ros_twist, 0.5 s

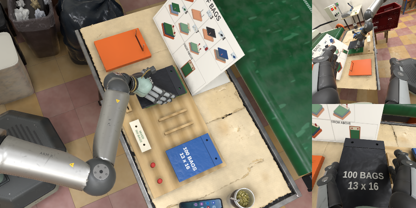R 694 -267 885, 77 -15 -62, -9 -99 13, 126, tips 0 -73 144, 23 78 144, 0 78 144, -23 69 146. L 567 139 1129, 2 -91 -41, -93 14 -35, 126, tips 0 76 145, 23 -74 147, 0 -74 147, -23 -74 147. Base. Camera 281 -617 2013, 29 24 -93, 82 -56 12

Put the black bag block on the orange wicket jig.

right_twist: {linear: {x: -0.004, y: 0.239, z: 0.005}, angular: {x: -0.01, y: 0.00, z: 0.00}}
right_gripper: {position: 0.119}
right_thumb: {thumb_x: 0.000, thumb_y: 0.000, thumb_z: 0.000}
right_index: {index_x: 0.000, index_y: 0.000, index_z: 0.000}
right_middle: {middle_x: 0.000, middle_y: 0.000, middle_z: 0.000}
right_ring: {ring_x: 0.000, ring_y: 0.000, ring_z: 0.000}
left_twist: {linear: {x: 0.000, y: 0.001, z: 0.000}, angular: {x: 0.00, y: 0.00, z: 0.00}}
left_gripper: {position: 0.126}
left_thumb: {thumb_x: 0.000, thumb_y: 0.000, thumb_z: 0.000}
left_index: {index_x: 0.000, index_y: 0.000, index_z: 0.000}
left_middle: {middle_x: 0.000, middle_y: 0.000, middle_z: 0.000}
left_ring: {ring_x: 0.000, ring_y: 0.000, ring_z: 0.000}
cmd_vel: {linear: {x: 0.000, y: 0.000}, angular: {z: 0.000}}
